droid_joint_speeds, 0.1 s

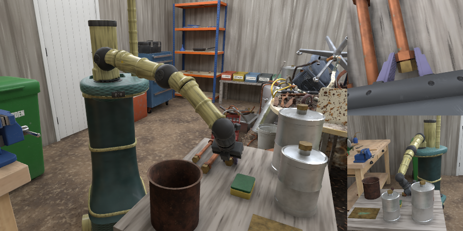R joints -37 92 -13 35 -127 -70 -126, 527 452 17, -40 42 -82, 71 71 2, 36. Torso joints 690. Camera 1297 -23 500, -91 27 -31, 29 96 0

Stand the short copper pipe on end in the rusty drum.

[-0.01, -0.37, -0.03, 0.41, 0.01, -0.04, -0.08, 1.00, 0.000]
